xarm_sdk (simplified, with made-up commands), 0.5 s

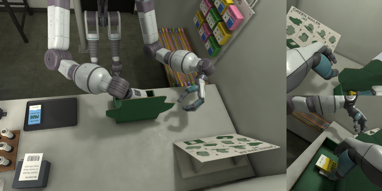R 688 123 93, 0 0 -100, 2 100 0, 72, tips 21 11 153, 30 104 155, 6 104 154. L 762 358 189, 25 -85 -46, -96 -28 -1, 24, tips 21 -36 153, 30 -80 154, 6 -80 154. Base. Camera 1132 -73 1005, -46 23 -86, 19 97 16
right.set_servo_cartesian([688.4, 123.1, 92.8, 179.9, 0.1, 178.9])
right.set_gripper_position(514)
right.move_thumb(20.9, 11.5, 153.4)
right.move_index(29.8, 103.7, 154.9)
right.move_middle(5.6, 103.9, 154.2)
left.set_servo_cartesian([762.3, 358.3, 189.4, -178.8, -62.3, -74.8])
left.set_gripper_position(171)
left.move_thumb(21.4, -35.9, 152.8)
left.move_index(30.1, -80.0, 154.4)
left.move_middle(5.7, -80.4, 154.3)
base.move(0.0, 0.0, 0.0)

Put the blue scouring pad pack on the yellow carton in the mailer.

right.set_servo_cartesian([672.7, 31.9, 125.3, 180.0, -0.1, 178.9])
right.set_gripper_position(726)
right.move_thumb(21.8, -4.1, 153.5)
right.move_index(29.9, 120.5, 155.0)
right.move_middle(5.6, 120.5, 154.2)
left.set_servo_cartesian([762.2, 358.4, 189.1, -178.8, -62.3, -74.8])
left.move_thumb(21.5, -36.6, 153.0)
left.move_index(29.7, -80.0, 154.3)
left.move_middle(5.8, -80.0, 154.3)
base.move(-0.1, 0.0, 0.0)
